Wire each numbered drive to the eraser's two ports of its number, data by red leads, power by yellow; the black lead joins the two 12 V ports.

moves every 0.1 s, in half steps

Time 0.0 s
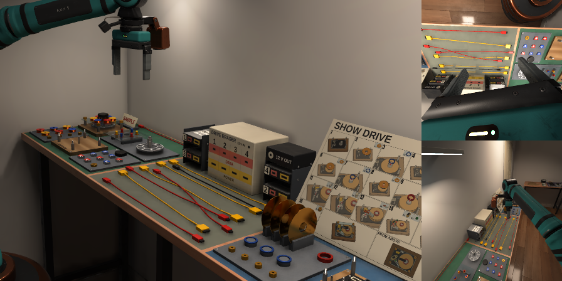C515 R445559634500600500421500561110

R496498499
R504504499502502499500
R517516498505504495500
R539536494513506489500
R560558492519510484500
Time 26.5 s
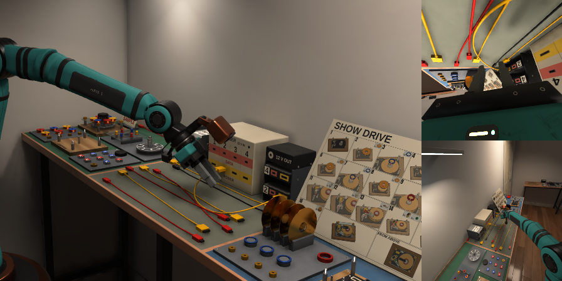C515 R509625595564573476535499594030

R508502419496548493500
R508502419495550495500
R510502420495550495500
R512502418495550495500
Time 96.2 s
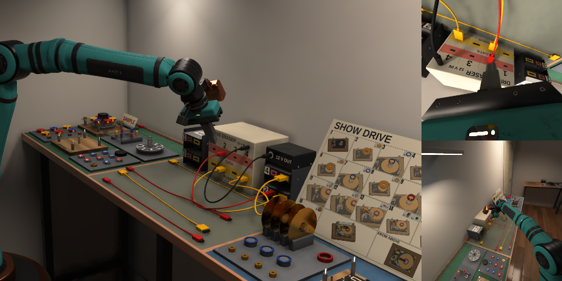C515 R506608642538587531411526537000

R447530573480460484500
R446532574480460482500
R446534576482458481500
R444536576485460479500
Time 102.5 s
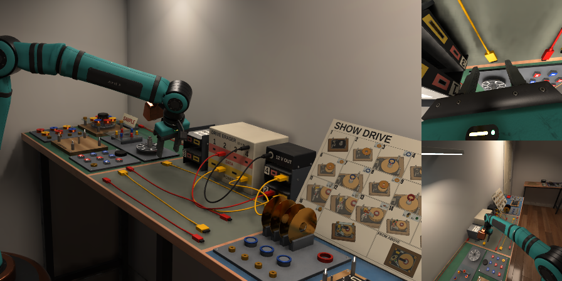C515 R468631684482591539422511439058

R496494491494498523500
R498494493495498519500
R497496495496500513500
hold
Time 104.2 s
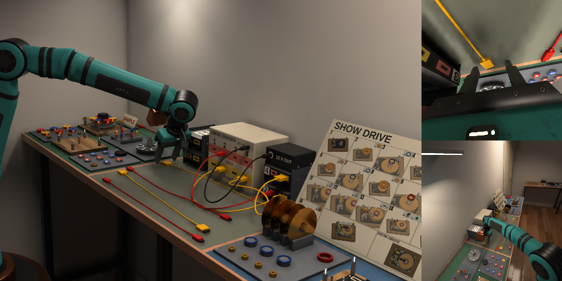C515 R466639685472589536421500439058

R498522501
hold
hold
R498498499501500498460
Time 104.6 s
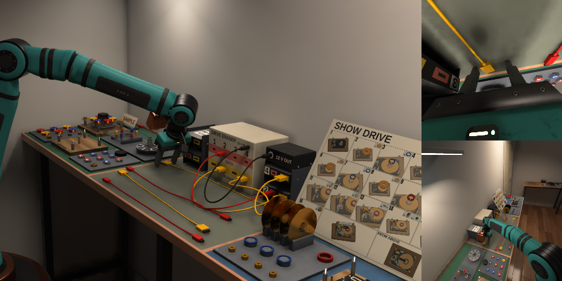C515 R466641686472589536421500439058

R496496499500500500460
R496496499500500500460
R498496499500500500469
hold
hold
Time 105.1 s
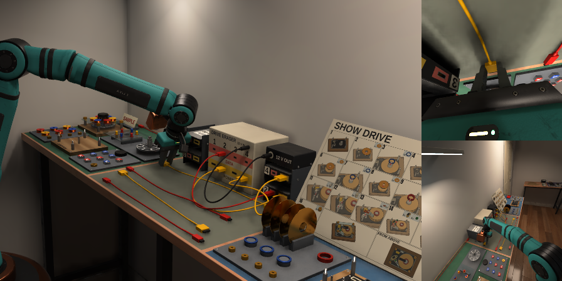C515 R466641686472589536421500439022

hold
hold
R494478500500502500500
R487456501500506500500
R470424504500510500500
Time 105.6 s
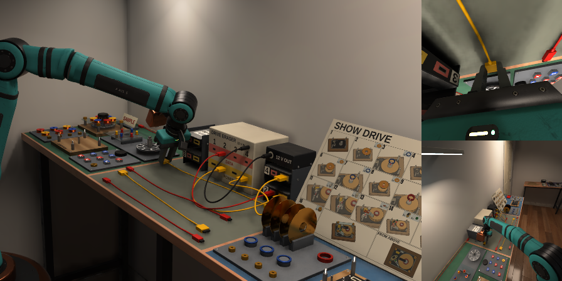C515 R465637686473589537420500441022

R450402507500516500500
R428388511500518500500
R413384514500522500500
R405384515500522500500
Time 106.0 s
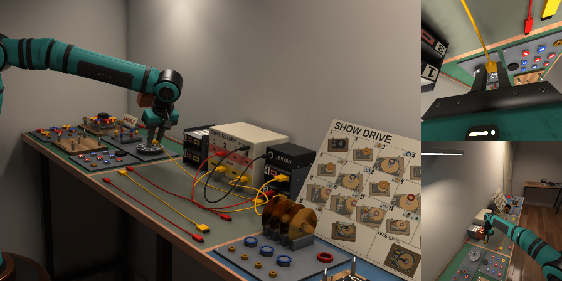C515 R454620688477589539414500449022

R402386517500522500500
R402386517500522500500
R402386517502522501500
R403386515502524501500
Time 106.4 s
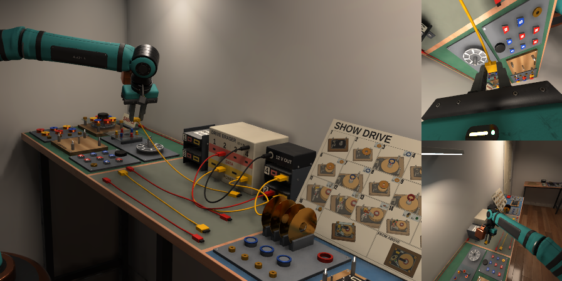C515 R439602691482589542408500461022

R401386514502522501500
R401388514500522500500
R401388514500522500500
R403388515500526500500
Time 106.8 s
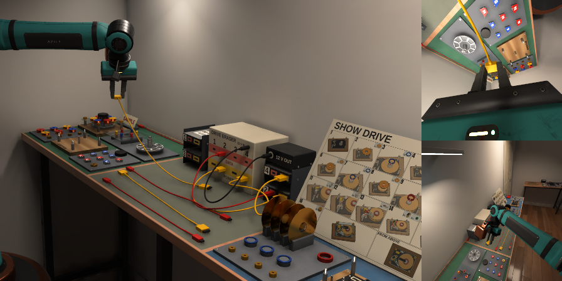C515 R423583693488589544404500473022

R410394511500528500500
R444428499502536501500
R489472487502542501500
R543526470502544501500
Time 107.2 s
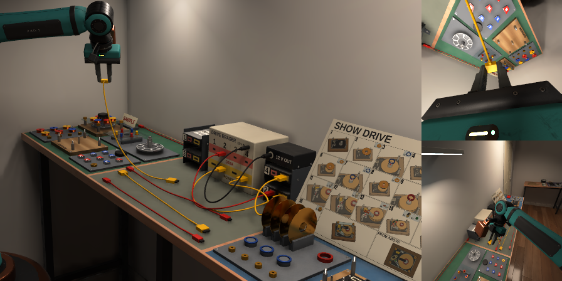C515 R415573693497589546400500494022

R579564462500544500500
R600586455500544500500
R606594452498542499500
R606596452499544498500
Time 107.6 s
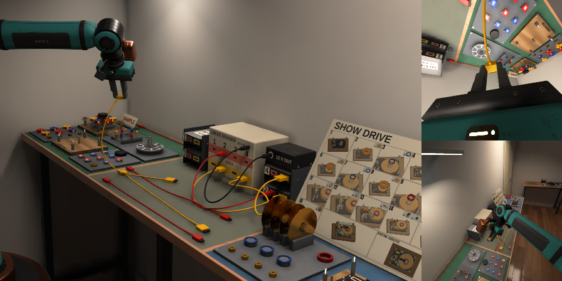C515 R431586686508589545402499518022

R608596453499544498500
R606596452499544498500
R606596452501544498500
R608596453501546498500
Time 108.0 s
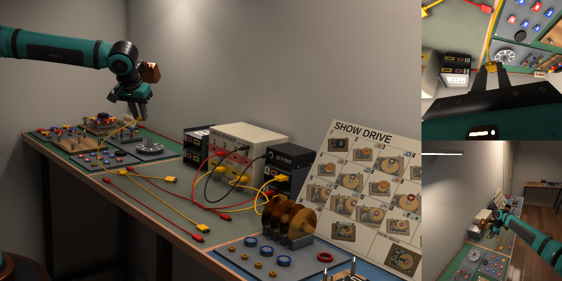C515 R448602679519589542409499542022

R608596453501546498500
R608596453499546498500
R606594454499546498500
R604592460498546499500
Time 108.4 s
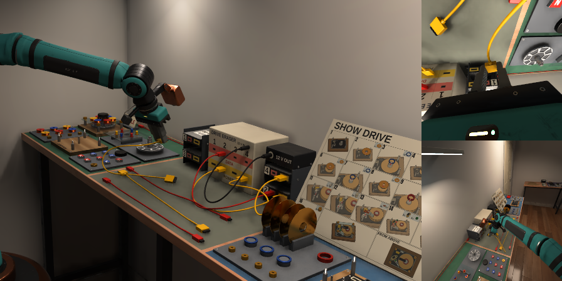C515 R466618671529589536423499564022

R600586467498544499500
R594572489498536499500
R583556508499528498500
R566534522499518498500
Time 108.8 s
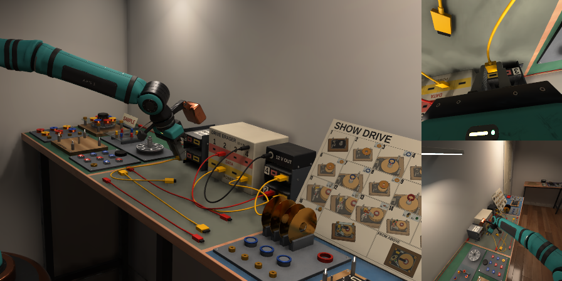C515 R482631669535589529438499579022

R547516525
R528502518
hold
hold
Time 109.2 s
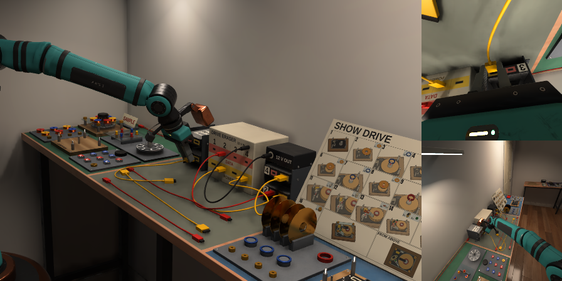C515 R487632672537589527440500580022

R498498501
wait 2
R501498502
R505498505
R508496508
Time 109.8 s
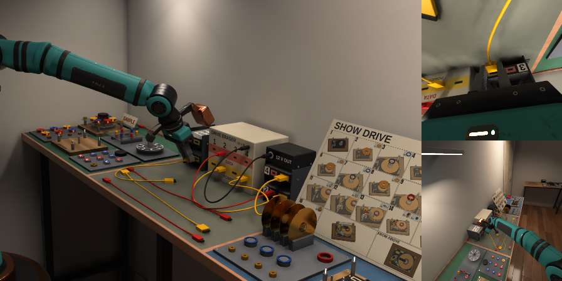C515 R487632672537589527440500580022

R508496508
R510496509502500499500
R513496512
R516498517504500495500
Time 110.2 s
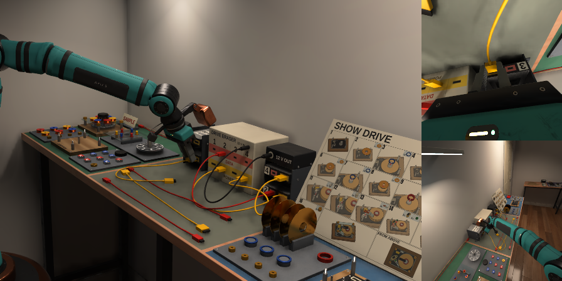C515 R488632673536589527440499580022

R521500520
R523500521
R525500523506500493500
hold
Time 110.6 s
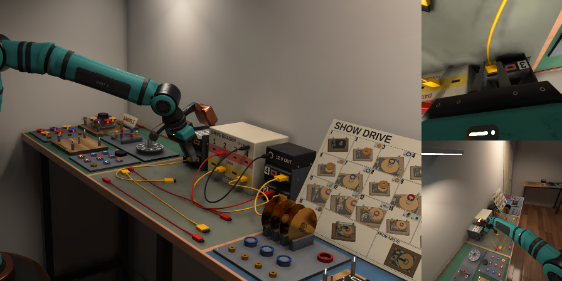C515 R490632674536589527440500580022

R518500517
hold
hold
R508500508
R498500499
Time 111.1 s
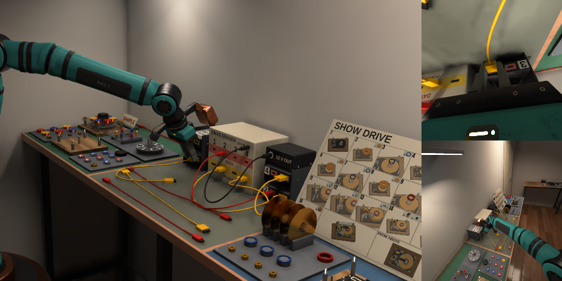C515 R490632674535590527440499580022

R497500497
R496500499504502495511
hold
hold
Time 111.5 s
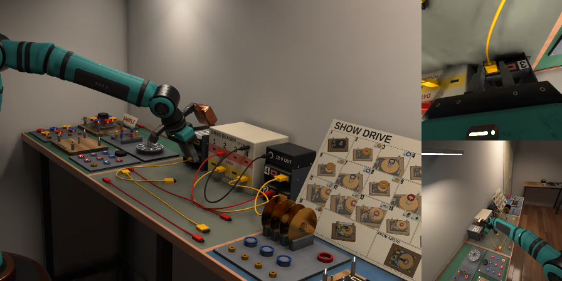C515 R490633674538588529440500580033

R498496499
hold
hold
hold
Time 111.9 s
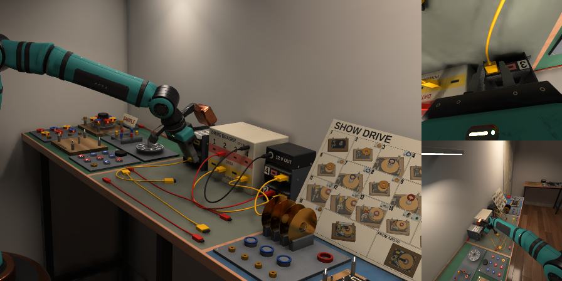C515 R490633674538588529441500580033

hold
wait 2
R491484493
R483470487501504498507
R467454468501512496500
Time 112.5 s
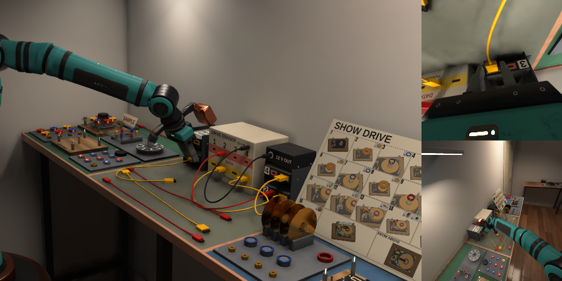C515 R489631673539588529441500581040

R454448450504520495500
R444462431504530493500
R439480419504536493500
R443498412504542493500
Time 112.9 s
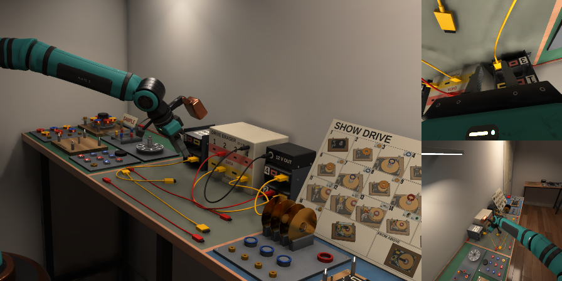C515 R481625664545586524453500588040

R446508410505542491500
R452516410503540490500
R457522416502536492500
R465522430500528494500
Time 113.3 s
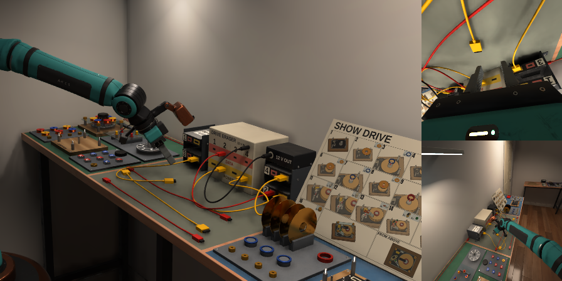C515 R473627649554583515474499597040

R474520449499520496500
R483512470499512498500
hold
hold
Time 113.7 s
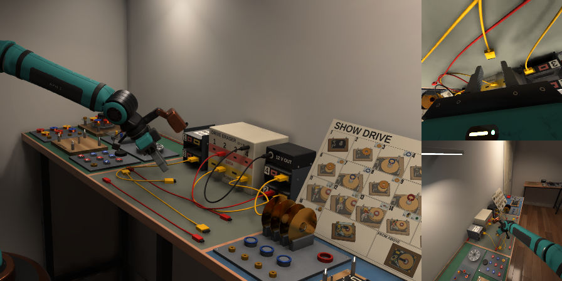C515 R470630643557582510483499599040

hold
hold
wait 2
R504508501
R510520503500502500500
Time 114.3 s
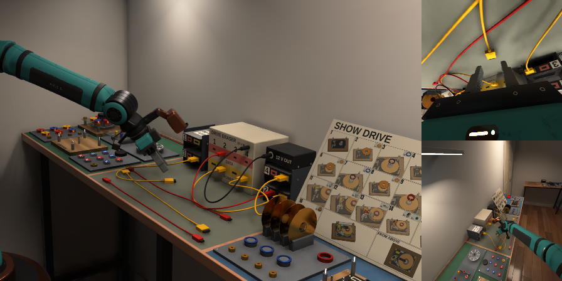C515 R470631643557582510484500599040

R515536504
R515544504500504500500
R510544503
R504536501
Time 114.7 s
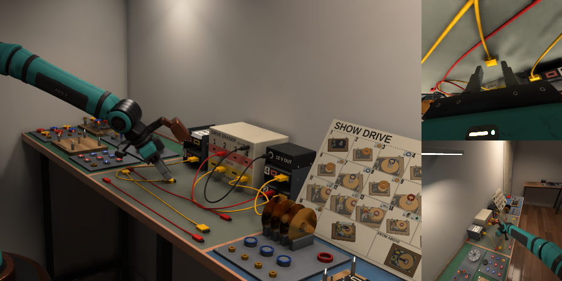C515 R473638643557582509485500599040

R500522500
hold
hold
R498498499500500500460
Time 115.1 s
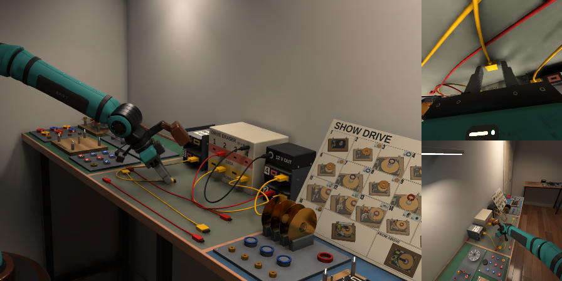C515 R473641643557582509485500599040

hold
hold
hold
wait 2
R498480499501498498500
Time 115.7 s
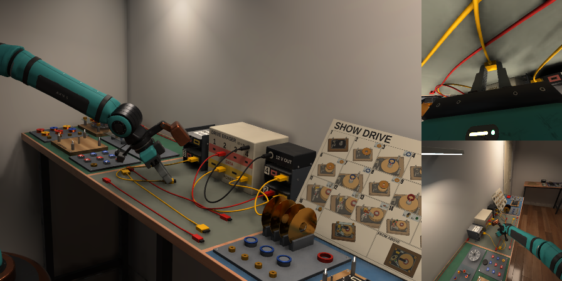C515 R473641643557582508485500599022

R498460499501494498500
R498428493500490500500
R499404489500486500500
R501384482500482500500
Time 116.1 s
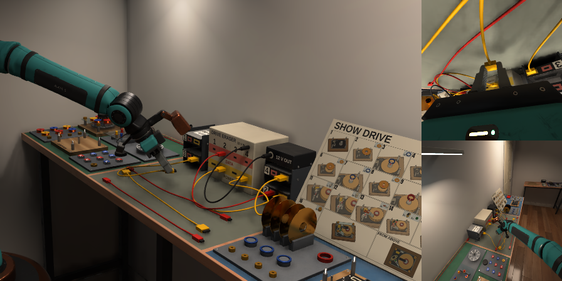C515 R473630642556582512480500598022

R504374478500478500500
R521376470500474500500
R541388466500470500500
R571420459500470500500
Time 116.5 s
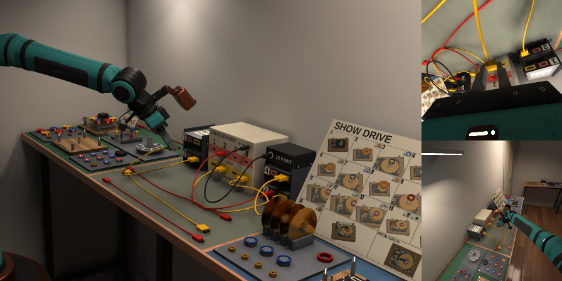C515 R477610638554582520465500594022

R597452456501470498500
R614484457501472498500
R619506458501474498500
R618526462500476500500
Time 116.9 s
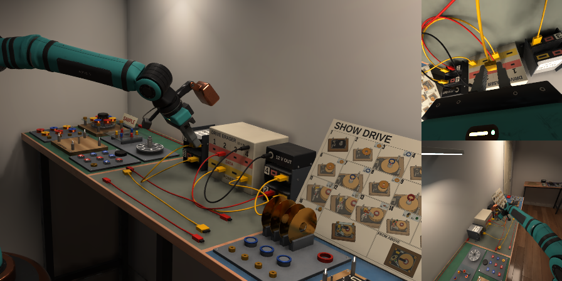C515 R496608630550582528451500587022

R610544468500476500500
R590570483500480500500
R567592498501484498500
R548596513501490498500
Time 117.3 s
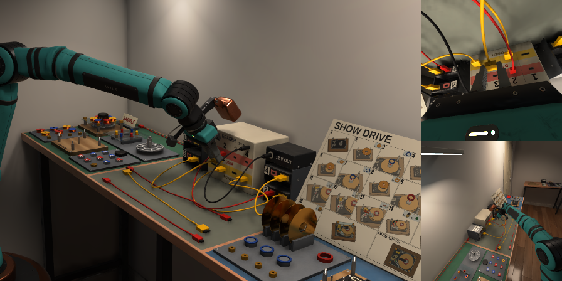C515 R510620628546582534441500581022

R538586521501494498500
R534558526
R529532524
R518510517
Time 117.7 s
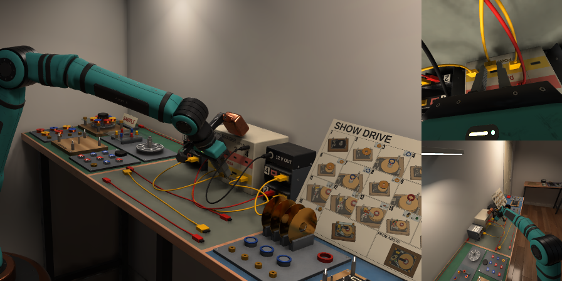C515 R517630631546582535440500580022

R508500508
hold
hold
hold
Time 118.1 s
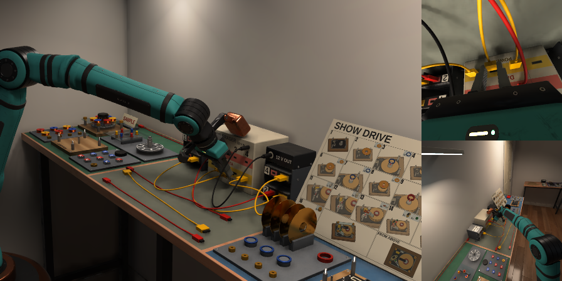C515 R517630632546582535440500580022

hold
hold
hold
R501496502
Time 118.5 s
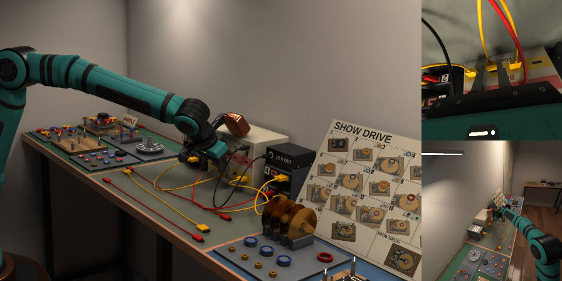C515 R517630632546582535440500580022

R505496505
R508498508
R510498509
R511498511
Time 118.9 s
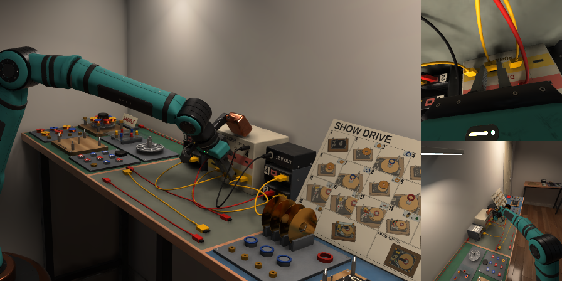C515 R519630633546582535440500580022

R513496512
R516498517
R519500520
R523500521
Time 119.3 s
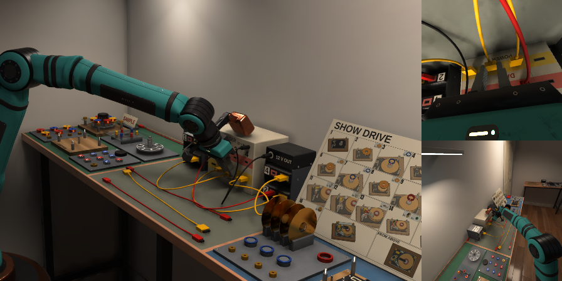C515 R520630634545582534440500580022

R519500520501498498500
R516500517
hold
hold
R507502506
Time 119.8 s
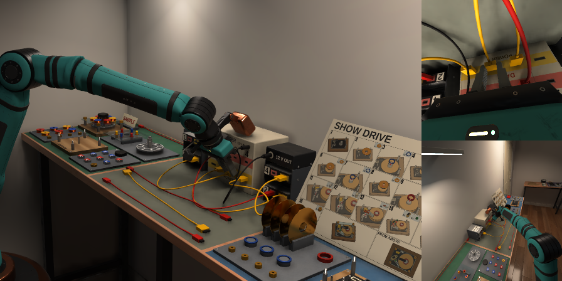C515 R521630634544583534440499580022

R499502498
R497502497
R496500499501500498511
R498500501
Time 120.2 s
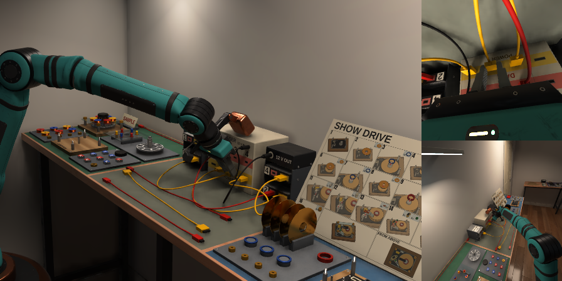C515 R521630635546582535440500580031

R499500502
hold
hold
hold
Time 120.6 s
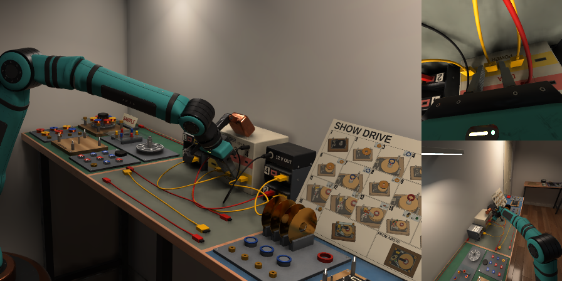C515 R521631635546582535440500580033

hold
hold
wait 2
R489482495500498500500
R480464488500496500500
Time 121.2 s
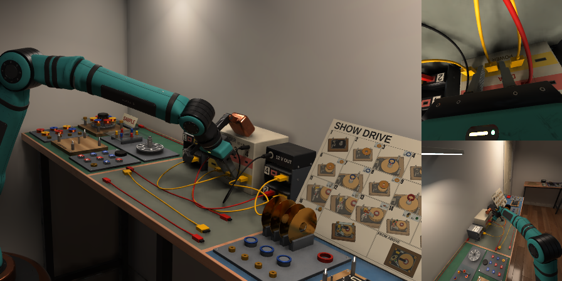C515 R521630634546582535440500580033

R465436476500492500500
R451416466498488501497
R434404459498482501500
R420404457497476503500
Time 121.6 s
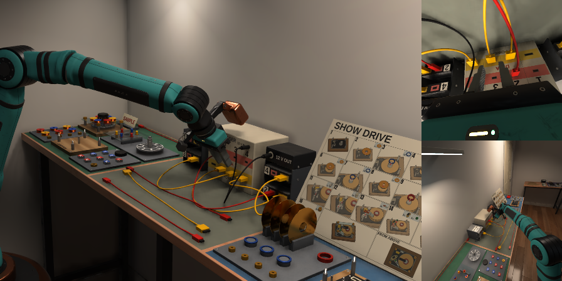C515 R514619630543582537435500576030

R408424466497468503500
R404452480495460505500
R405484492495454505500
R406504501494452507500
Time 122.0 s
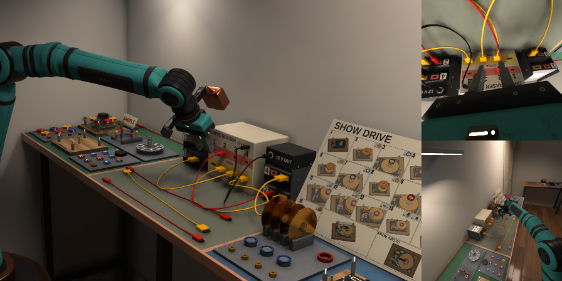C515 R499609626534584542421501562030

R408516504495454505500
R409520506493454504500
R409520508493454504500
R411522509493452504500
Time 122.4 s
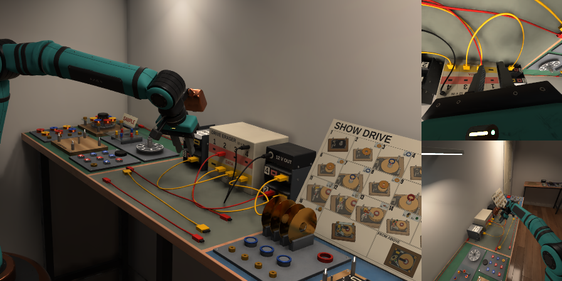C515 R484612627520586546408501539030

R411522509493452504500
R410522511493452502500
R412522511493454502500
R411522513493454502500
